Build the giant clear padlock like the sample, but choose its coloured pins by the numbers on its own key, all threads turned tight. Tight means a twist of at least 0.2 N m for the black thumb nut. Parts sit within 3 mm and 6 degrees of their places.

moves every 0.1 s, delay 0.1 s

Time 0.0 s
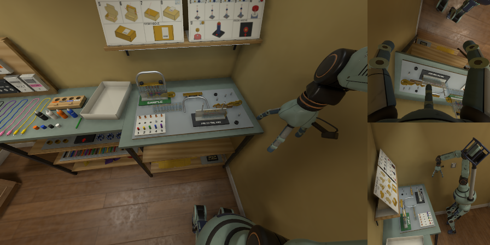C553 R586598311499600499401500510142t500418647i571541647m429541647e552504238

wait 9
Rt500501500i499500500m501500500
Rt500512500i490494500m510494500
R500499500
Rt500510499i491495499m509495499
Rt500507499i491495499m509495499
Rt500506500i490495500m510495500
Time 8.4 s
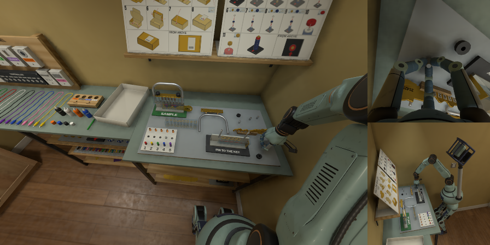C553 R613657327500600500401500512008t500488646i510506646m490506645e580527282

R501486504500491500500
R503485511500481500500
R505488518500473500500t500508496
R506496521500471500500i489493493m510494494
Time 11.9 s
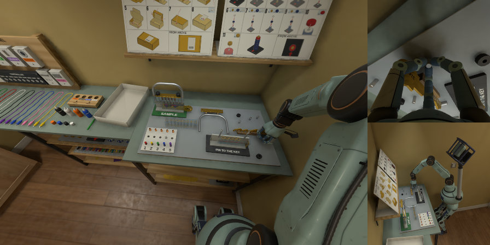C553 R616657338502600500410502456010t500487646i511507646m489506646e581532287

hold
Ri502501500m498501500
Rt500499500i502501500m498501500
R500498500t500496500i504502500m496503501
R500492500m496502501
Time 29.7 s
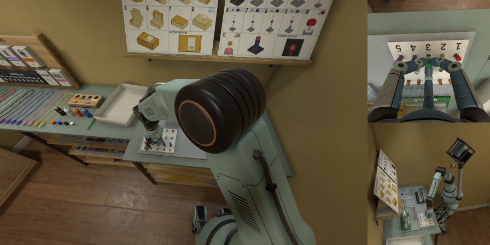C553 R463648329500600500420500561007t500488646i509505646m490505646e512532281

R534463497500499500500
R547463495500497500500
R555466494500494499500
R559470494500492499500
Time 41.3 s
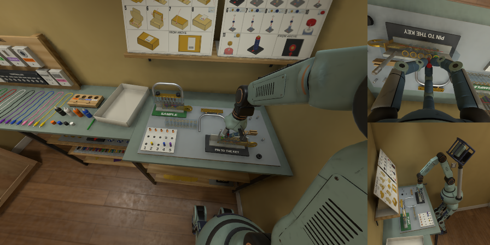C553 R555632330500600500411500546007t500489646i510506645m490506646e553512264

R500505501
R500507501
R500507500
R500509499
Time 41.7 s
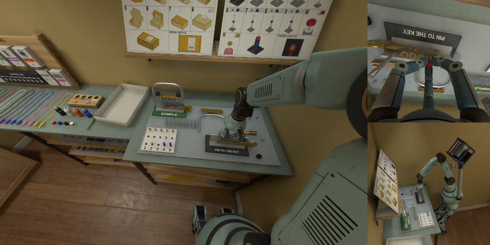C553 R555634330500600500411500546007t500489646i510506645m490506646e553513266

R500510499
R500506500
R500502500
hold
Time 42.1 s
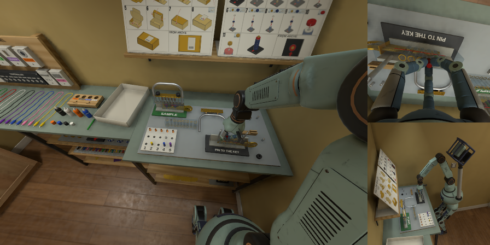C553 R555637330500600500411500546007t500489646i510506645m490506646e553513268

hold
Rt500505498i493496497m507496497
Rt500499500i499500500m501500500
Rt500498500i502501500m498501500
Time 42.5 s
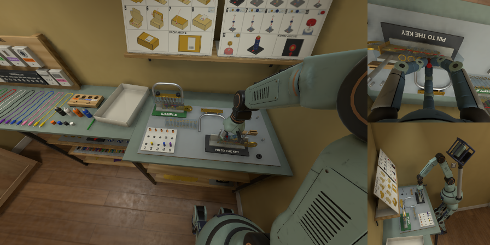C553 R555637330500600500411500546008t500489646i511506646m490506646e553513268

Rt500497500i503502500m497502500
Rm498501499
Rt500498500
Rt500498500m498501500
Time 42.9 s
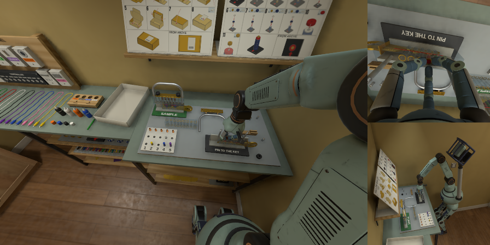C553 R555637330500600500411500546014t500486646i514508646m487507646e553513268

Rt500497500i501500500
R500494500t500496501i502501501m497502501
R500484500
R497472498t500498500i502501500
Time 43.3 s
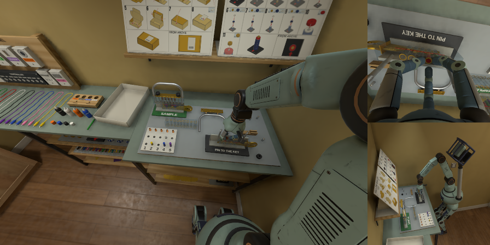C553 R555635330500600500411500546019t500482647i515509646m485508646e553513267

R491461494
R482457491
R473462491
R462472492
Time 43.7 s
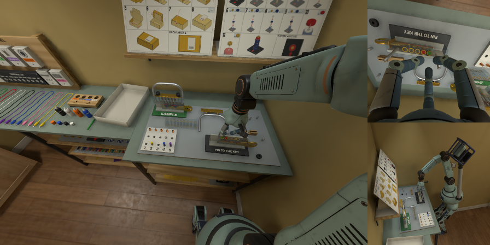C553 R548617327500600500411500546022t500481646i516510646m484509647e552508253

R451480494
R443491496500502501500
R438501498500506501500
R436510500499510501500
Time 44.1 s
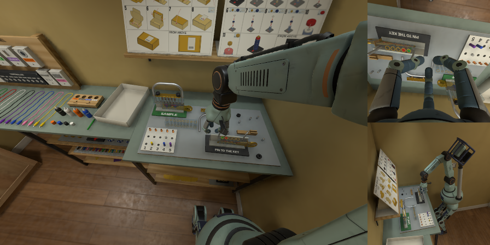C553 R528612325501600501412500548022t500481646i516510646m484509647e550507251

R435517502500514501500
R438523503500516501500
R438528504500517502500
R442533505500517502500
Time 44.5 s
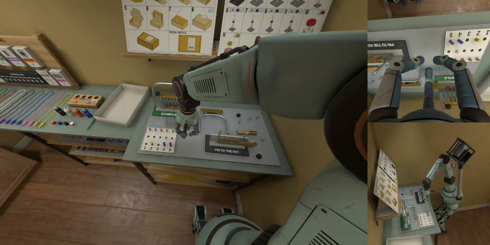C553 R500619326501600500424501565022t500481646i516510646m484509647e541511261

R443538505500516501500
R451539505500514501500
R459541504500512502500
R472538503500508501500
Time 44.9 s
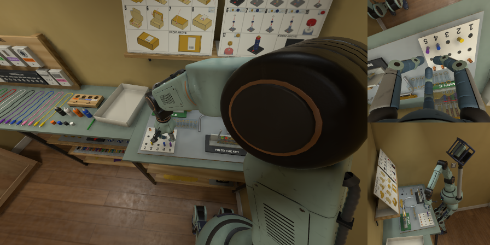C553 R476637328501600500443501582022t500481646i516510646m484509647e522523275

R486531502501504501500
R495519501
R499508500
hold
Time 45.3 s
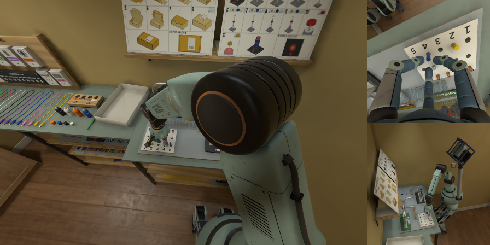C553 R472646328500600500446500584022t500481646i516510646m484509647e518527279

R501501500
hold
hold
hold
R500506501
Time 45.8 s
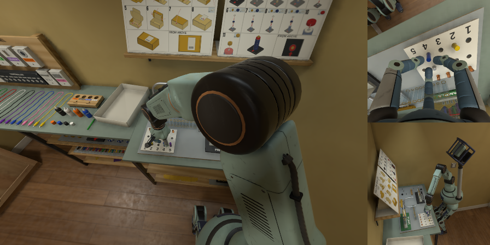C553 R472646328500600500446500584022t500481646i516510646m484509647e518528279

R501512501t500505500i496498500m504498500
R501514501
R501513501t500505500i496498500m504497500
R500508500t500504500i496498500m504498500
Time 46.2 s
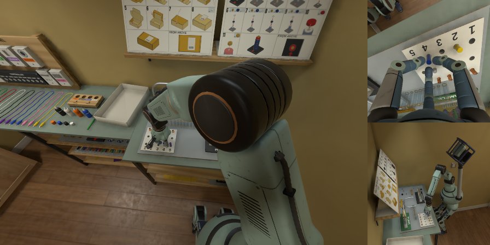C553 R472651328500600500445500584014t500485646i513508646m487508647e516530281

Rt500502499i497498499m503498498
Rt500506497i492495496m509495495
Rt500510495i487492492m513492492
Rt500511495i486492492m514492492
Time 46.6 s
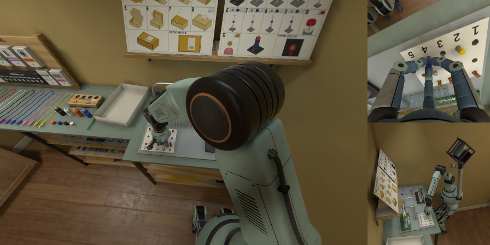C553 R472652328500600500445500584009t500488646i511506646m490506646e516530282

hold
R500499500
R500490500
R502480500
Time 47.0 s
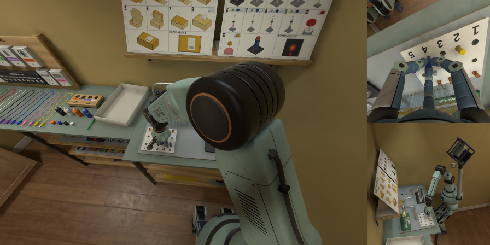C553 R472652328500600500446500584007t500489646i510506646m490505645e516530281

R509470498
R518464496499499500500
R531461495499498500500
R542461494500497500500
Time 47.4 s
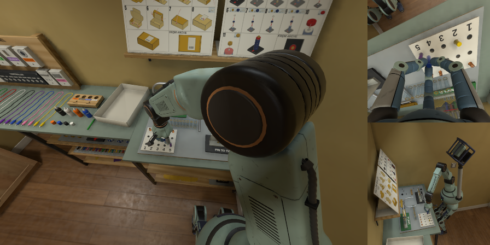C553 R476640328500600500445500584007t500489646i510506646m490505645e522524276

R551463493500497499500
R554468493500497499500
R557473495500496499500
R560478496499496499500
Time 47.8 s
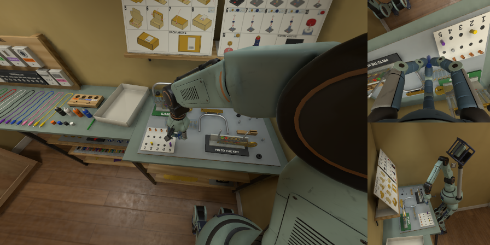C553 R500622325499600501441499581007t500489646i510506646m490505645e541511261

R562482498499497499500
R563487500500497499500
R564493502500496499500
R564500504500496498500
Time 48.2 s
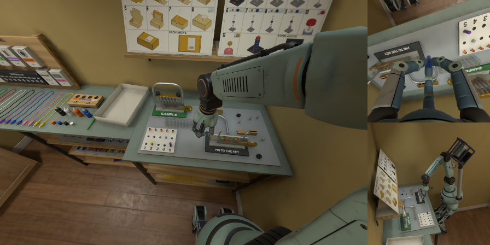C553 R527615324499600500436499577007t500489646i510506646m490505645e550507252

R562509507500497498500m512493493
R559516510499497499500
R549522511
R535525511500499498500
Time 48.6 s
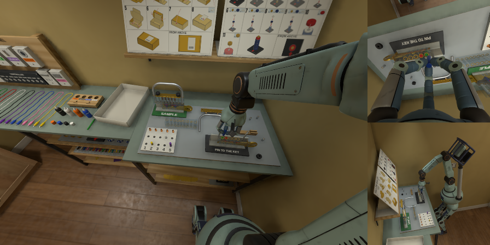C553 R550618326499600500433499574007t500489646i510506646m490505646e552508254

R520524507
R509520503501499499500
R502510501
R500503500
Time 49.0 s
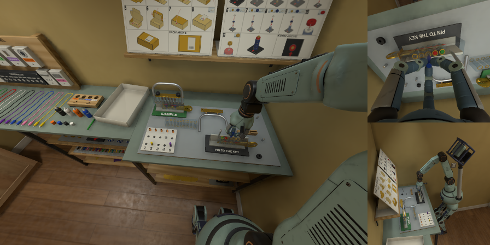C553 R560628329500600500432500573007t500489646i510506646m490505646e554511262

hold
hold
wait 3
R501502500
R501504500
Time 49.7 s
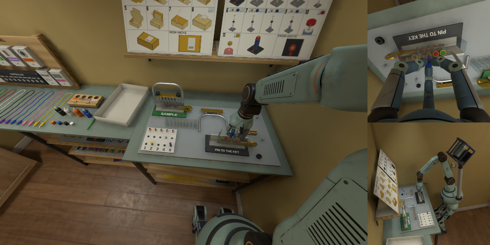C553 R560629329500600500432500573007t500489646i510506646m490505646e554511262

R500508500
R500512500
R500516500
R500517500
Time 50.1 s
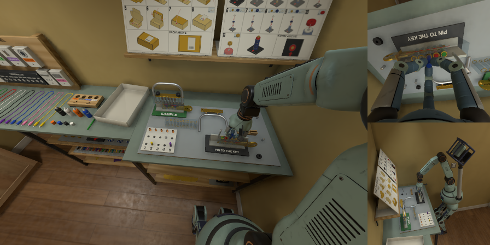C553 R560632329500600500432500573007t500489646i510506646m490505646e555512264

R500511500
hold
hold
hold
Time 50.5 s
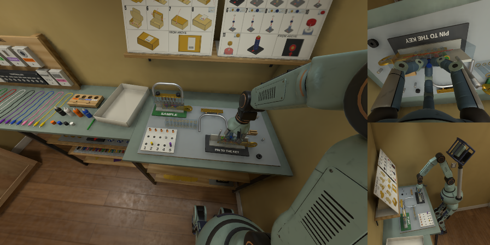C553 R560637329500600500432500573007t500489646i510506646m490505646e555513267

Rt500505497i493496496m506497497
Rt500499500i500499500m501500500
Rt500498500i502501500m498501500
Rt500497500i503502500m497502500
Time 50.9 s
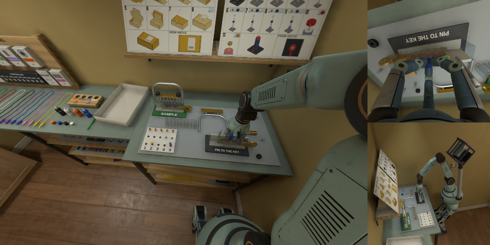C553 R560637329500600500432500573009t500487646i511506646m490506646e555513267

hold
hold
Rt500498500m498501500
Ri501501500
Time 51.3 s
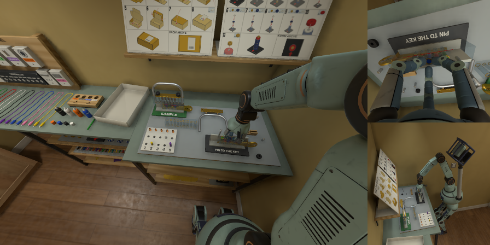C553 R560637329500600500432500573015t500485646i514508646m487507646e555513267

R500495500t500497501i503501501m497502501
R500486500t500497501
R497477498
R491469496i501501500
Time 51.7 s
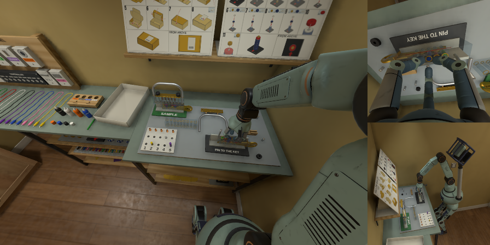C553 R560633329500600501432500573020t500482647i516509647m484509647e555512265

R481467492
R470469489
R458473487
R448479487
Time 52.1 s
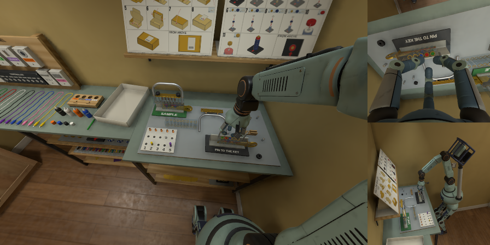C553 R550619326501600501432500573022t500481647i517509647m484509647e553508254

R443487489499500501500
R441494492
R439500495
R438505498
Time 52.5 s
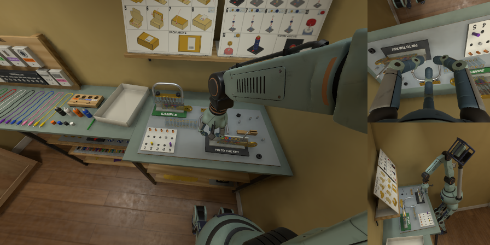C553 R525614321501600500432500573022t500481647i517510647m484509647e550507250

R438510499
R439514502
R440517504
R440520506
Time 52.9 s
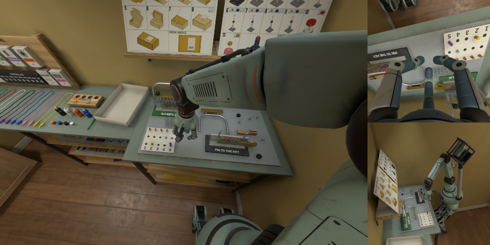C553 R499618321501600500432501573022t500481647i517510647m484509647e541510258

R442523508
R443526510
R445530512
R448533513
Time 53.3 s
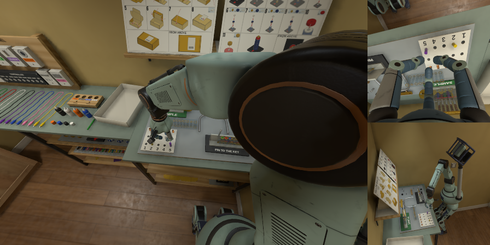C553 R474628325501600500432501573022t500481647i517510647m484509647e526518270

R454534512
R464535511
R476532508
R489525505
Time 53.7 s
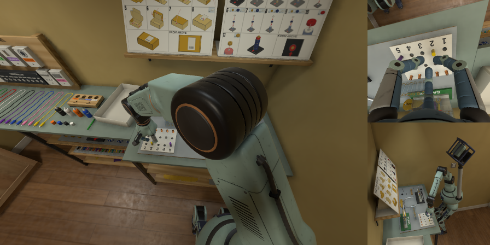C553 R456642329501600500432501573022t500481647i517510647m484509647e511531279

R497516502
hold
R500502500
hold
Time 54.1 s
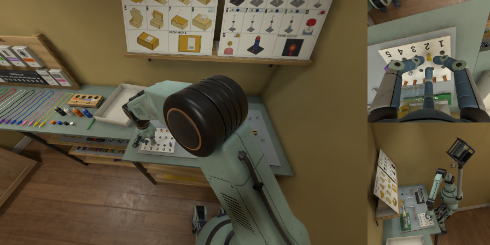C553 R454648330501600500432500573022t500481647i517510647m484509647e507536282

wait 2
R499506500
R499513500t500505500i496498500m505497500
R499515500
R500513500t500506500i496497500m505497500
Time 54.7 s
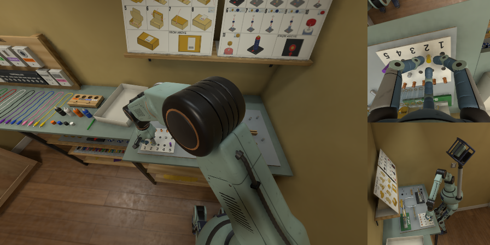C553 R454651330501600500432500573018t500484647i515509647m486508647e506538283

R500507500i496497500
Rt500504498i495497498m506497497
Rt500508496i489494494m511494494
Rt500511494i487493491m514492491
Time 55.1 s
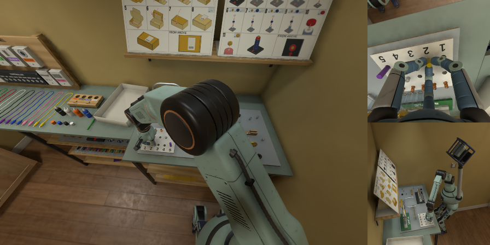C553 R454654330501600500432500573009t500488646i512506647m490506646e505539283

Ri487493492
Ri487493492m514492491
R500499500t500510495
R500491500
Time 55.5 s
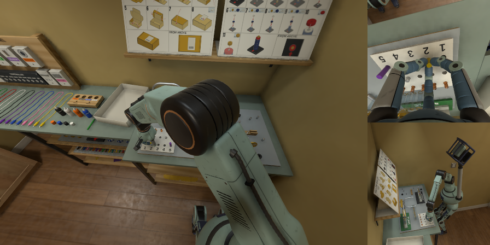C553 R454654330501600500432500573007t500489646i511506646m491505646e505539283

R502482500m513492492
R508476499
R517473497
R530469494
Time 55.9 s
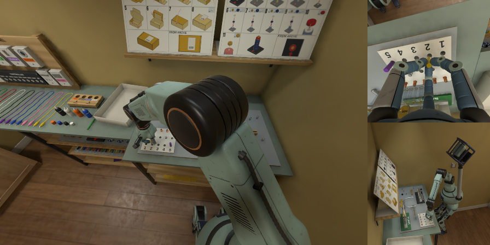C553 R456646330500600500432500573007t500489646i511506646m491505646e510533280

R543467492
R550469491
R555472492
R556476492
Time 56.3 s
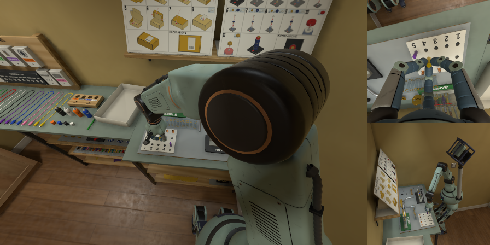C553 R472634327500600501432499573007t500489646i511506646m491505646e522522274

R557478493
R559480494
R559483495
R560486496
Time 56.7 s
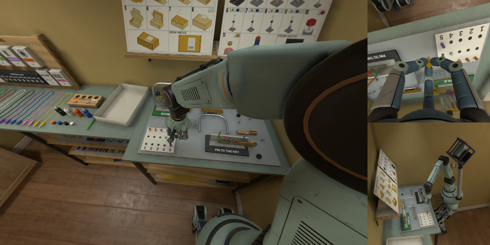C553 R500623323499600500432499573007t500489646i511506646m491505646e541511260

R561488498
R563491499
R562494501i487492493
R562498503
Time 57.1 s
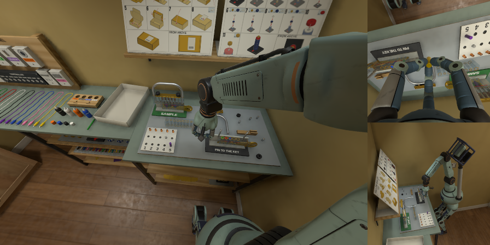C553 R524618322499600500432499573007t500489646i511506646m491505646e548508253

R561503505
R559510508
R557516511
R545520513
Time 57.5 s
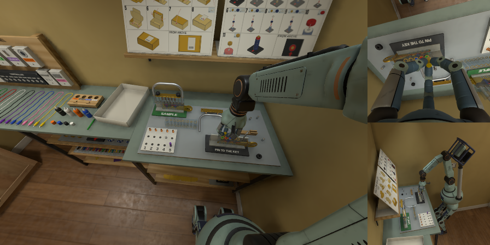C553 R553620325499600500432499573007t500489646i511506646m491505646e553508255

R532523512
R518522508
R507517504
R502510501
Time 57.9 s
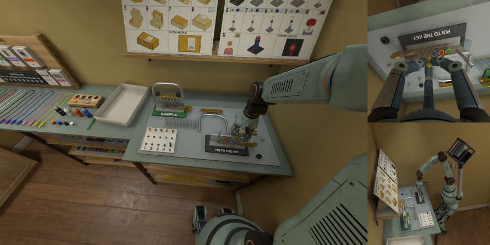C553 R564628328499600500432499573007t500489646i511506646m491505646e556511261

hold
R500500500500500499500
hold
hold
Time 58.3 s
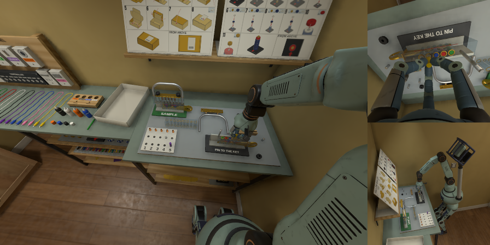C553 R565631329500600500432500573007t500489646i511506646m491505646e556511263

hold
Ri487491491m513493492
hold
hold
R499502500
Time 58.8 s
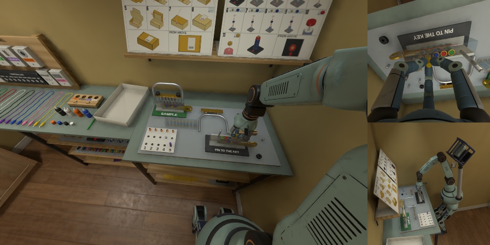C553 R565631329500600500432500573007t500489646i511505646m491505646e556511263

R499505500
R499507500
R500509500
R501512500
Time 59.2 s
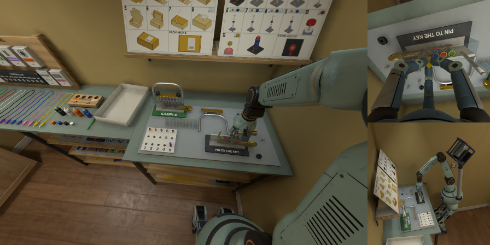C553 R565633329500600500432500573007t500489646i511505646m491505646e556512265

R501513500
R500508500
hold
hold
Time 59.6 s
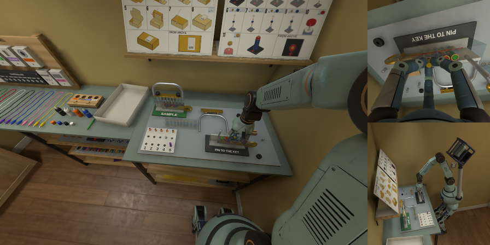C553 R565637329500600500432500573007t500489646i511505646m491505646e556513267

Rt500508496i490494495m510494495
Rt500503498i497498498m503498498
Rt500499500i501500500m499501500
Rt500497500i503501500m497502500
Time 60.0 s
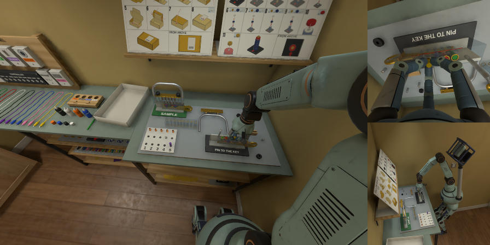C553 R565637329500600500432500573008t500488646i511506646m490505646e556513267

Rt500497500i503501500
hold
Rt500498500i501501500m498501500
Rt500498500m498501500
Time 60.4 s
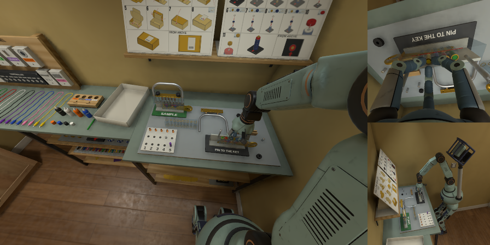C553 R565637329500600500432500573015t500484646i514507646m487507646e556513267

R500499500t500497500i502502500m497502500
R500492500
R498483499t500498501m498502501
R491475495
R481470491
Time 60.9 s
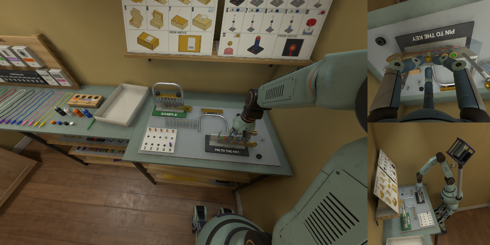C553 R565633329500600500432500573020t500482646i516509646m485509646e556512265

R468468488
R455470487
R447477488
R442484490
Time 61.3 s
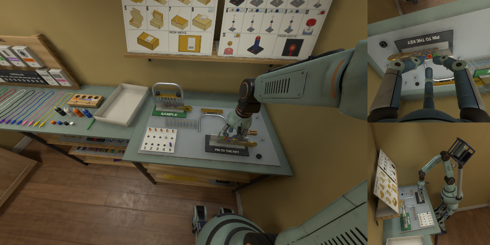C553 R549619324501600500432500573022t500481647i516509646m484510647e552507251

R439492494
R439500497
R438507500
R440513502500500502500
